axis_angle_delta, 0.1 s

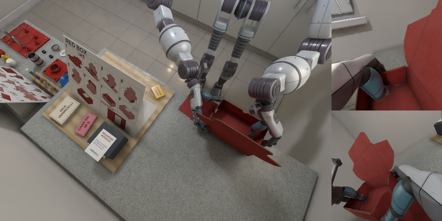R 671 64 891, 13 93 -34, 99 -13 3, 119, tips 18 -24 145, 30 150 139, 7 144 146. L 714 265 880, 37 -7 -92, -19 -98 0, 15, tips 22 -42 151, 30 -75 153, 6 -81 153. Base. Camera 1010 -28 1620, -33 -17 -93, -41 91 -2

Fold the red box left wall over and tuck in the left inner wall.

right position: -0.1 0.0 -0.1; rotation: -0.27 -0.06 0.96 0.2; thumb: 0.1 -0.1 -0.1; index: 0.0 0.1 -0.1; middle: 0.0 -0.1 0.1
left position: 0.0 0.2 0.2; rotation: -0.26 0.17 -0.95 0.1; gripper: 0.0; thumb: 0.1 -0.8 -0.2; index: 0.0 0.8 -0.2; middle: 0.0 0.2 -0.1
